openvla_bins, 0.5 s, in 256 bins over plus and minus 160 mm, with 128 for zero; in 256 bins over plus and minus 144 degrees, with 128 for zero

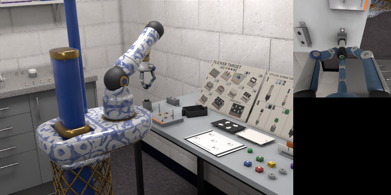R -3 -73 2123, 5 96 29, -100 7 -5, 21, tips 0 -19 146, 17 8 146, -15 9 146. Base. Camera 712, -5 -95 -29

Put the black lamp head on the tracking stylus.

129 128 128 131 177 143 11 128 128 128 128 128 128 128 128 128 128 128 128
